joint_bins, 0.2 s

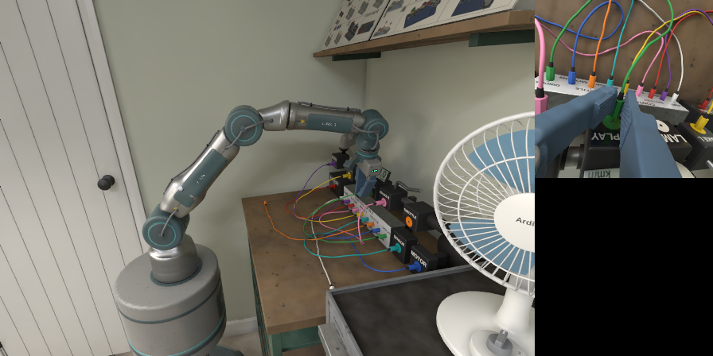R joints 5 37 63 15 80 -9, 687 4 153, 1 25 -97, -2 97 25, 11. Torso joints 59. Base. Camera 268 -860 568, 11 93 -35, 99 -14 -7

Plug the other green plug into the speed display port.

128 131 123 128 130 129 17 128 128 128 128
